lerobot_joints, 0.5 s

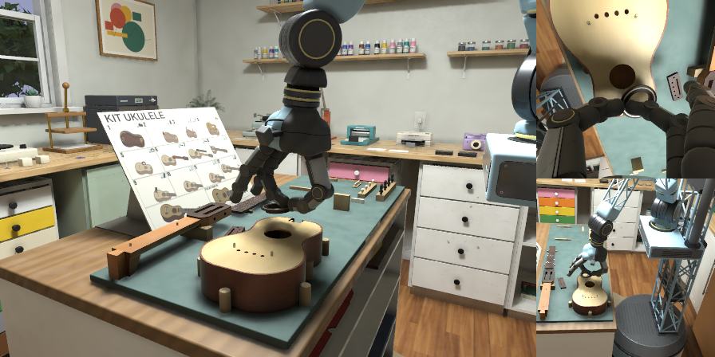R joints -55 25 -16 126 2 26 50, 464 331 113, 12 -3 -99, 97 -20 13, 0, tips 0 -14 157, 30 98 175, 0 10 160, -30 101 174. Torso joints 542. Base. Camera 197 908 307, 46 -86 -22, -88 -47 1
{"j1.pos": -54.9, "j2.pos": 25.3, "j3.pos": -15.6, "j4.pos": 125.5, "j5.pos": 2.4, "j6.pos": 26.5, "j7.pos": 50.4, "grip.pos": 0, "thumb_x.pos": 0.0, "thumb_y.pos": -14.0, "thumb_z.pos": 157.1, "index_x.pos": 30.3, "index_y.pos": 98.2, "index_z.pos": 175.0, "middle_x.pos": 0.0, "middle_y.pos": 9.5, "middle_z.pos": 159.8, "ring_x.pos": -30.3, "ring_y.pos": 101.2, "ring_z.pos": 173.7, "t1.pos": 541.9, "forward.pos": 0.0, "left.pos": 0.0, "turn_left.pos": 0.0}

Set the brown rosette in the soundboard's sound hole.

{"j1.pos": -54.7, "j2.pos": 26.3, "j3.pos": -11.2, "j4.pos": 126.2, "j5.pos": 0.6, "j6.pos": 23.2, "j7.pos": 44.1, "grip.pos": 0, "thumb_x.pos": 0.0, "thumb_y.pos": -9.5, "thumb_z.pos": 155.2, "index_x.pos": 30.3, "index_y.pos": 95.3, "index_z.pos": 175.8, "middle_x.pos": 0.0, "middle_y.pos": 0.0, "middle_z.pos": 154.0, "ring_x.pos": -30.3, "ring_y.pos": 96.7, "ring_z.pos": 175.9, "t1.pos": 542.0, "forward.pos": 0.0, "left.pos": 0.0, "turn_left.pos": 0.0}
